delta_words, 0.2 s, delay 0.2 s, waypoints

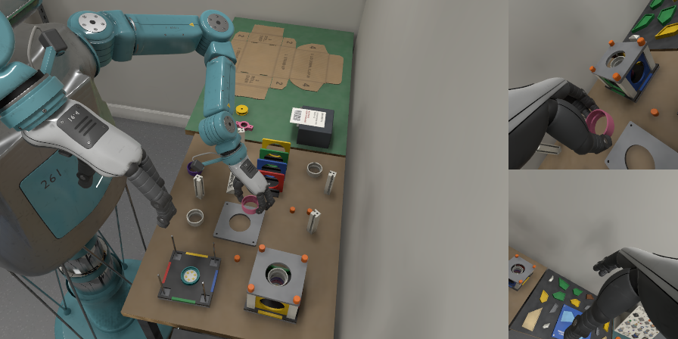R -146 405 298, 0 100 0, 92 0 -38, 96, tips 15 -12 123, 21 106 124, 4 106 125. L 17 848 607, 0 100 0, -84 1 54, 41, tips 15 -18 124, 21 -74 125, 4 -74 125. Base. Camera 997, 2 76 65, 100 -3 0

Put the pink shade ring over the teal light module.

R right 0 L left 85 up 5 near 80 tipaway 0 close 14t500490499i499506499m500505499 B500500500
